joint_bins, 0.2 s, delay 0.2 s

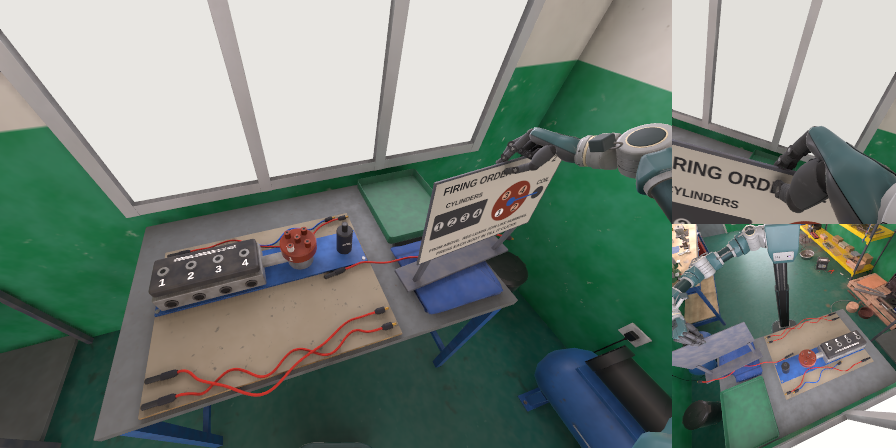R joints 65 63 -52 56 123 -55 -34, 667 -420 440, 24 49 -84, 91 19 37, 9, tips 12 30 123, 22 55 127, 6 53 124, -10 43 56, -22 42 51. Torso joints 914. Base. Camera 133 -8 815, 67 0 -74, -1 -100 0

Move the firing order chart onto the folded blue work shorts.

138 128 128 128 121 122 137 154 130 119 128 128 133 128 128 132 128 128 128 129 128 128 128 128 128 128 128
